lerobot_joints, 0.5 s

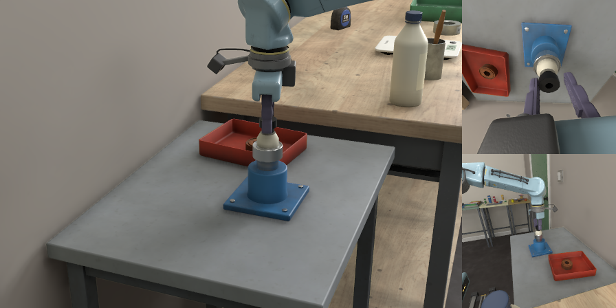R joints -40 40 -38 76 -1 86 141, 613 186 153, 0 -1 -100, -27 96 -1, 37. Torso joints 457. Camera 262 1191 555, 35 -84 -41, -92 -38 -1
{"j1.pos": -39.8, "j2.pos": 40.0, "j3.pos": -37.6, "j4.pos": 75.7, "j5.pos": -1.3, "j6.pos": 85.5, "j7.pos": 141.4, "grip.pos": 51, "t1.pos": 457.0}

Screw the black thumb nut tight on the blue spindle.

{"j1.pos": -32.3, "j2.pos": 39.2, "j3.pos": -24.0, "j4.pos": 72.1, "j5.pos": -9.9, "j6.pos": 85.0, "j7.pos": 99.9, "grip.pos": 51, "t1.pos": 457.0}
